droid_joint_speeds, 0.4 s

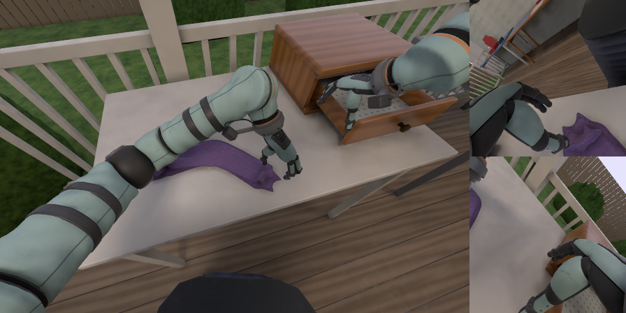R joints 104 86 -82 118 -115 62 -158, 545 -221 944, 0 0 -100, 92 40 0, 81, tips 12 -10 103, 18 88 104, 4 90 105. L joints 77 16 -42 88 122 -112 -10, 438 -88 857, 1 3 -100, 55 84 4, 50, tips 13 -8 104, 18 -71 105, 4 -71 105. Torso joints 147. Base. Head 2 41. Camera 209 1 1244, 56 3 -83, 4 -100 -1

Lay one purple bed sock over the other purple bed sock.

[0.00, -0.01, 0.00, 0.00, -0.01, 0.00, 0.01, 0.00, 0.000, 0.000, 0.000, 0.000, 0.000, 0.000, 0.000, 0.000, 0.000, -0.03, 0.00, 0.00, 0.00, -0.02, 0.01, -0.02, 0.37, 0.000, 0.000, 0.000, 0.000, 0.000, 0.000, 0.000, 0.000, 0.000, 0.000, 0.000, 0.000, 0.000, 0.00, 0.00]
